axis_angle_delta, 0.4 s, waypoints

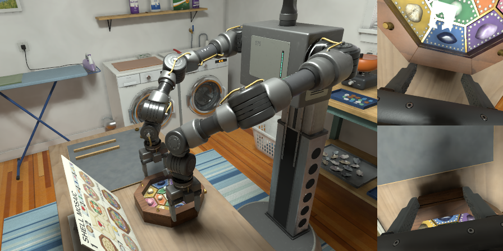R 610 -101 61, -1 -4 -100, -100 -2 1, 80. L 604 173 59, -1 2 -100, -100 -2 1, 80. Base. Camera 887 827 763, -38 -80 -46, -89 45 -5

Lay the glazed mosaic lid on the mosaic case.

right position: -0.1 0.7 0.0; rotation: 0.97 -0.15 0.20 2.6; gripper: 8.0
left position: 0.0 -0.9 0.0; rotation: -0.76 -0.23 -0.60 1.8
